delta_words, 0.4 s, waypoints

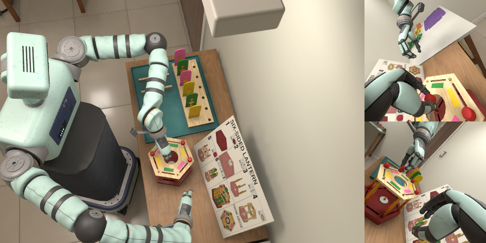R 30 1239 204, 5 95 32, 29 -32 90, 25, tips 13 21 104, 18 58 105, 3 59 105. L -53 1235 383, 0 100 0, -57 0 82, 6, tips 13 -27 105, 13 -54 105, 6 -37 58. Base. Camera 1439, 1 92 39, 100 -2 0

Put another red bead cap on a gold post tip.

R right 0 open 1t500500500i500500500m500500500 L left 23 down 24 near 57 cw 3 close 6t500496499i500505499m500500501 B500500500
